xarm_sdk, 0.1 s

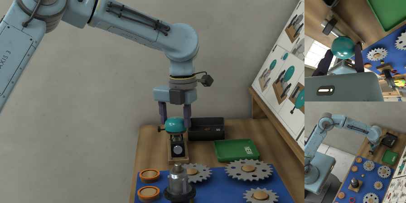R 490 364 85, 0 0 -100, 84 -54 0, 56. Camera 440 -597 440, -3 96 -29, 100 0 -8
arm.set_servo_cartesian([489.5, 364.3, 85.5, -179.9, -0.1, 57.6])
arm.set_gripper_position(662)

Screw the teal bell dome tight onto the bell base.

arm.set_servo_cartesian([479.6, 355.4, 84.5, -179.9, 0.1, 28.6])
arm.set_gripper_position(553)
